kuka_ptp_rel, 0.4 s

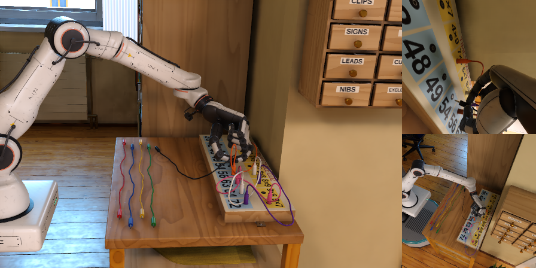R joints -25 29 90 -85 66 27, 727 78 846, 1 -72 -69, 100 2 -1, 0, tips 26 54 154, 28 79 156, 9 64 89, -15 61 80, -31 60 72. Torso joints 332. Base. Camera 454 -1250 1438, 12 93 -35, 99 -11 5

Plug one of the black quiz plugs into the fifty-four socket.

PTP_REL {A1 0.03, A2 0.47, A3 0.23, A4 -0.31, A5 -0.35, A6 0.84}
